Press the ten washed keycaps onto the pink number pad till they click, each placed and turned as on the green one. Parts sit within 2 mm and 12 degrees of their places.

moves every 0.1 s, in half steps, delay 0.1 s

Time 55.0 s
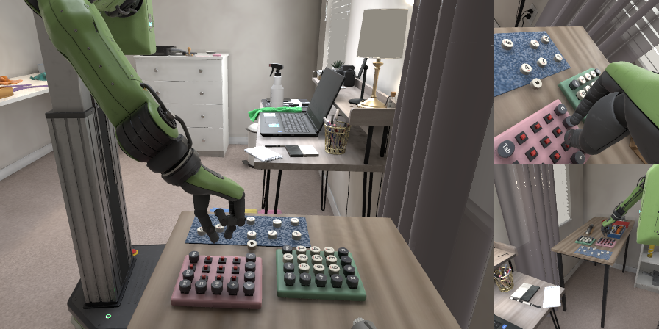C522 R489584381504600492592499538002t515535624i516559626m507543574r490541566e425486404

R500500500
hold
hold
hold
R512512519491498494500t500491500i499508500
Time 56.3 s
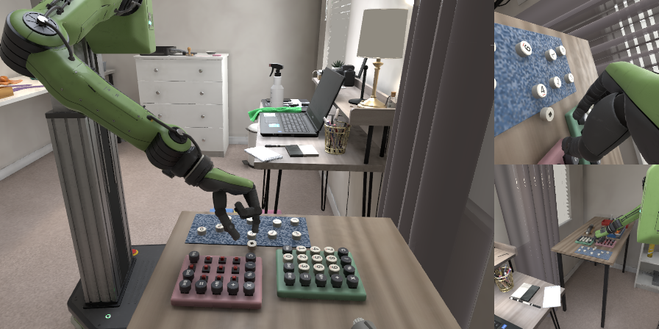C522 R501597403531584455589491545015t515526624i515568626m507544574r490541566e406516413

hold
hold
R498500500
hold
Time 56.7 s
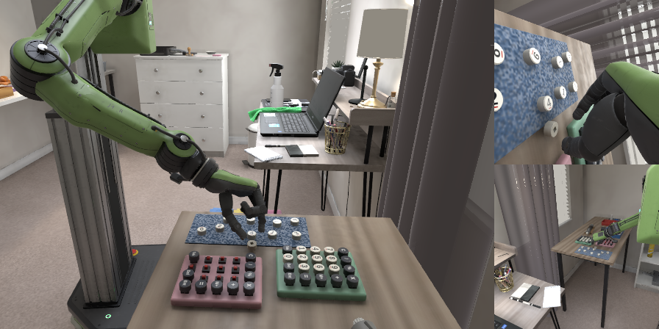C522 R503598405533581451588491546015t515526624i515568626m507544574r490541566e406519415

hold
hold
R500504500
R500516500e500518502
R500532500e500532500
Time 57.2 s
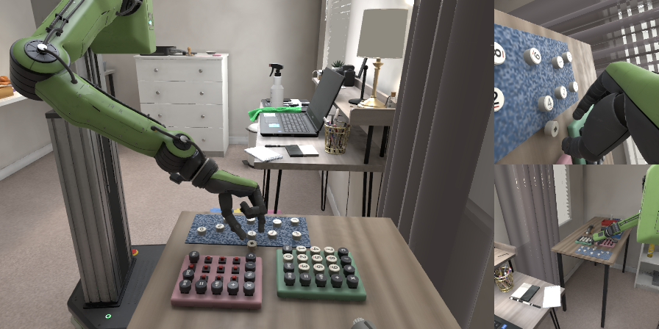C522 R503599405533581451588491546015t515526624i515568626m507544574r490541566e405521415

R500536500e500536498
R502528498e502528498
hold
hold
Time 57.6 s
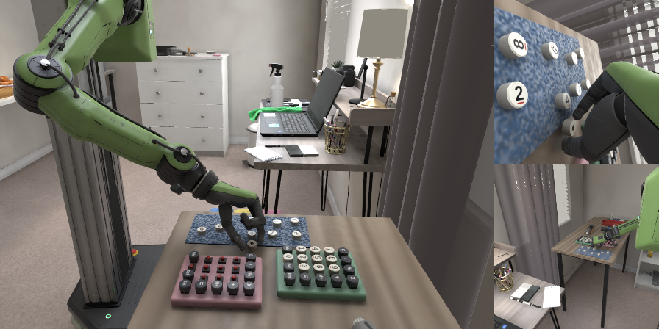C522 R503605405533581452588491546015t514526624i515568626m507544574r490541566e406527415

hold
Rt501499500
hold
Rt501504500i501494500
hold
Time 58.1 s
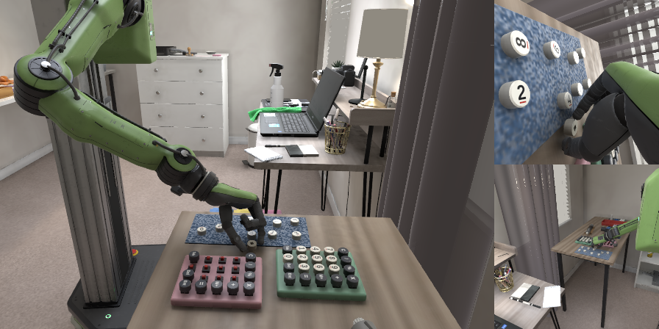C522 R503605405533581451588491546014t515526624i515567626m507544574r490541566e406526415

Ri500494500
Rt500504500i500496500
hold
Rt500501500i500497499
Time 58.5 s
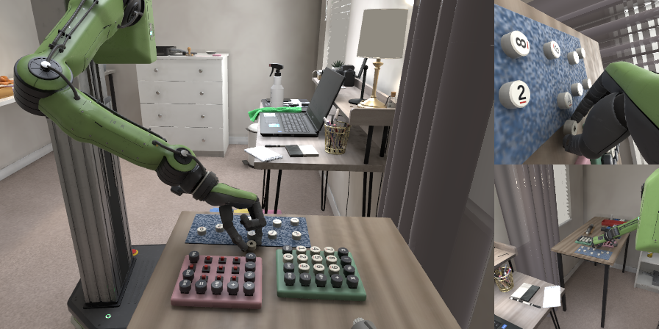C522 R503605405533581451588491546008t515529624i515562626m507544574r490541566e406526415

Rt501504499i501492498m500500498r500500498
Ri501493498m500500497r500500497
Rt501507498i501493498m500500497
Rm500500497r500500497
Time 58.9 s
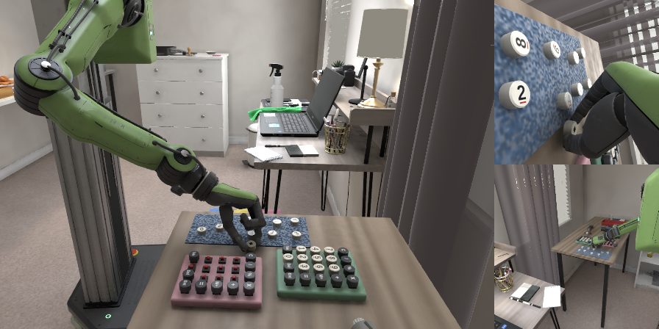C522 R503605405533581452588491546008t514529624i516560626m507544572r490541564e406526415

Rt501505499i501496499m500500497r500500497
Rm500500497
Rr500501498
Rr500501499
hold
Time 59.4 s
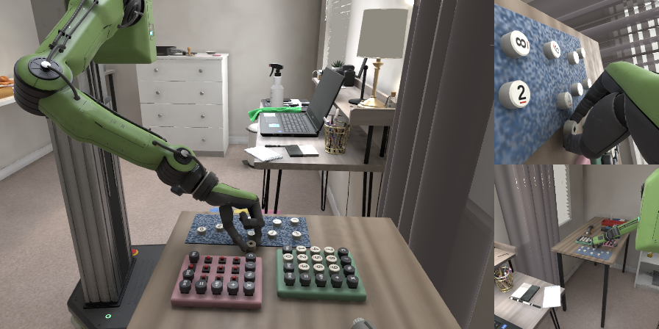C522 R503605405533581452588491546008t515529624i516560626m507544568r490541560e406527415

R500498502
R500488502e500488500
R500474500e500474502
R500464500e500466502
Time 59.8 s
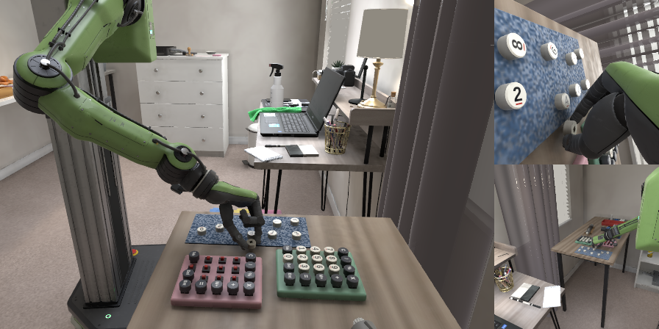C522 R503603405533581452588491546008t515529624i516560626m507544568r490542560e406525415

R498468502e500470502
hold
R500496500
hold
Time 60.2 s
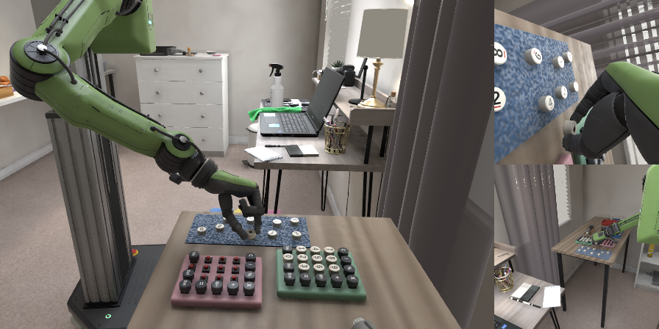C522 R503598405533581452588491546008t515529624i516560626m507544568r490542560e405520415

hold
hold
R495494505508506502500
R492490509520512502500
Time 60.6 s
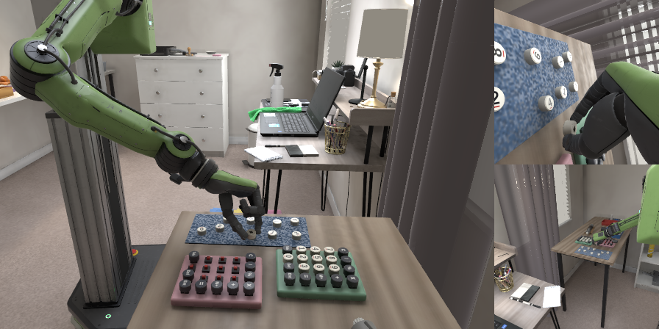C522 R502598405532582453589491544008t515529624i516560626m507544568r490542560e406519414

R490488510530518502500
R487486514536522504500
R486486515542528505500
R488486518546532504500
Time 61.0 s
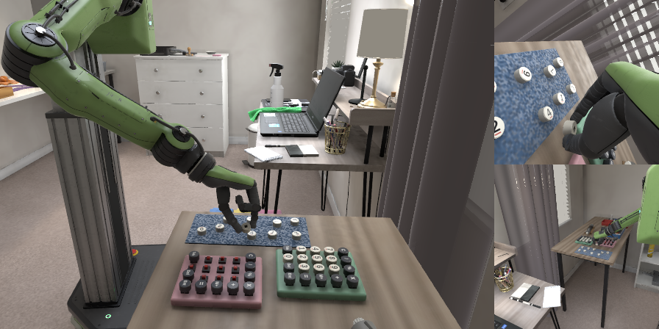C522 R499596409524593471595484526008t515529624i516560626m507544568r490542560e407510410

R490486518550534505500
R492488519554536506500
R492490517556538506500
R494492517556538506500
